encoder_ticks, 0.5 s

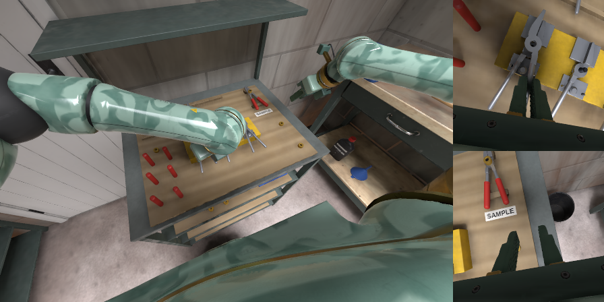R joints 84 86 -80 111 92 -67 45, 511 -449 126, 51 3 -86, 5 -100 0, 30. L joints 106 -7 -109 101 100 -101 157, 432 -68 78, 45 10 -89, 23 -97 0, 7. Torso joints 280. Base. Camera 156 -26 483, 52 -20 -83, -36 -93 0
3002,3025,1143,3312,3095,1289,2559,30,3259,1972,806,3202,3190,896,3830,7,280,0,0,2048

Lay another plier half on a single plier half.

3002,3025,1143,3312,3094,1290,2559,30,3248,1969,797,3200,3176,901,3834,0,280,0,0,2048
